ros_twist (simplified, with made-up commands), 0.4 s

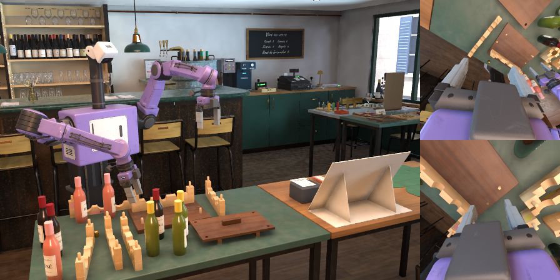R 449 -88 932, 10 22 -97, 55 -82 -13, 64. L 555 242 1199, 0 0 -100, 0 -100 0, 94. Base. Camera 1741 -942 1507, -69 69 -22, 71 70 -2

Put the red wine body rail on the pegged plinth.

right_twist: {linear: {x: 0.064, y: -0.168, z: 0.002}, angular: {x: -0.07, y: 0.17, z: -0.66}}
right_gripper: {position: 0.064}
left_twist: {linear: {x: 0.000, y: 0.000, z: 0.000}, angular: {x: 0.00, y: 0.00, z: 0.00}}
left_gripper: {position: 0.094}
cmd_vel: {linear: {x: 0.000, y: 0.000}, angular: {z: 0.000}}
